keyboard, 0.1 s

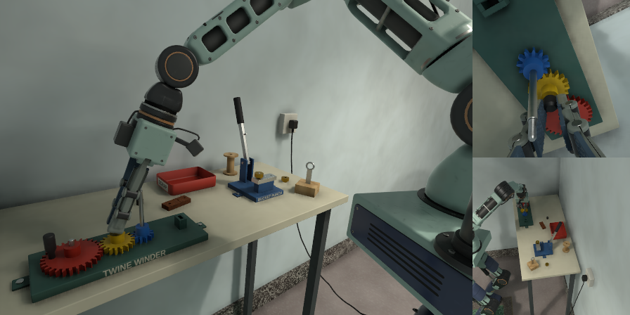R -197 245 433, -34 93 -17, 45 1 -89, 17. Camera 316, 1 27 96, 100 -5 0

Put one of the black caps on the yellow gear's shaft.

> f1 x7
